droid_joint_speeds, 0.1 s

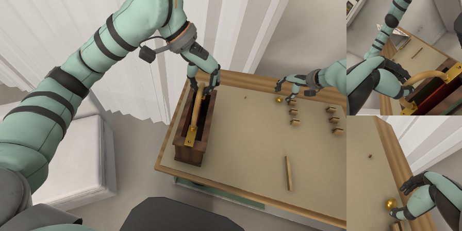R joints 67 46 -50 53 101 -59 -7, 681 -266 53, 0 0 -100, 83 56 0, 40, tips 13 13 105, 20 65 105, 5 66 105. L joints 71 42 -32 110 127 -106 19, 428 44 254, 0 -1 -100, 0 100 -1, 10, tips 12 -28 105, 20 -50 105, 5 -50 105. Torso joints 227. Base. Head 16 47. Camera 145 22 539, 54 19 -82, 28 -96 -4

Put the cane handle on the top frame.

[0.00, 0.00, 0.00, 0.00, 0.00, 0.00, 0.00, 0.50, 0.000, 0.000, 0.000, 0.000, 0.000, 0.000, 0.000, 0.000, 0.000, -0.03, -0.02, -0.01, 0.00, -0.04, 0.01, -0.02, 1.00, 0.000, 0.000, 0.000, 0.000, 0.000, 0.000, 0.000, 0.000, 0.000, 0.000, 0.000, 0.000, 0.00, 0.00, 0.00]
